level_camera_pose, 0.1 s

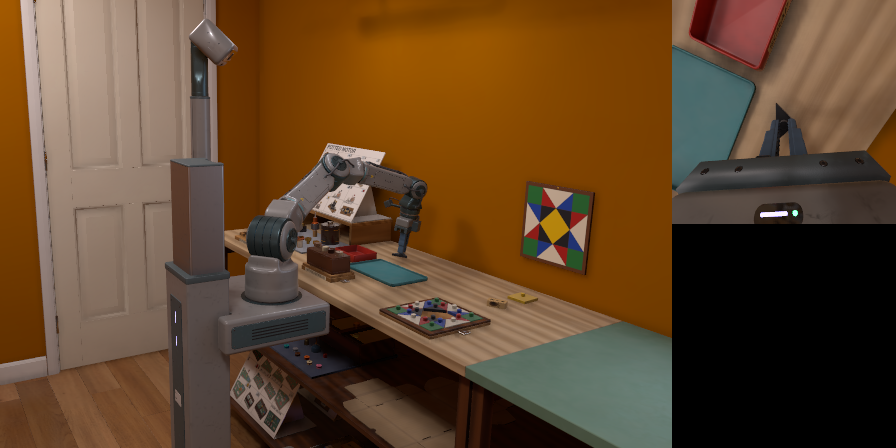R 246 557 2200, -14 99 7, 46 1 89, 11. Base. Camera 604, 1 21 98, 100 -2 0
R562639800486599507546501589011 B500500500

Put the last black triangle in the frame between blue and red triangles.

R563635790487599507552501586000
